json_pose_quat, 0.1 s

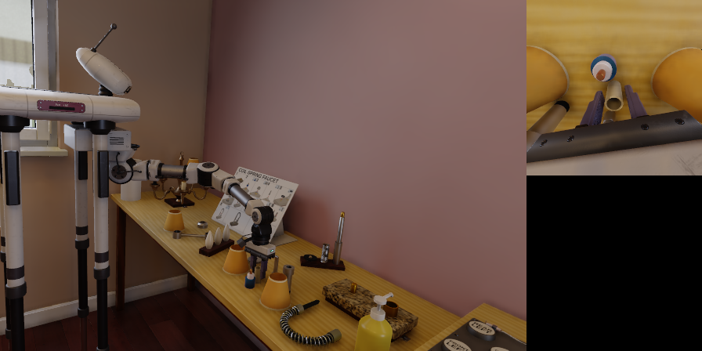R 552 -574 37, 1 -1 -100, -16 99 -1, 38. Base. Camera -237 -1476 637, 64 75 -19, 77 -63 9
{"arm": {"position": [0.552, -0.574, 0.037], "rotation": [0.003, -0.081, 0.997, -0.006], "gripper": 0.038}, "base": [0.000, 0.000, 0.000]}

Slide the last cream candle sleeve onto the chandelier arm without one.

{"arm": {"gripper": 0.035}}
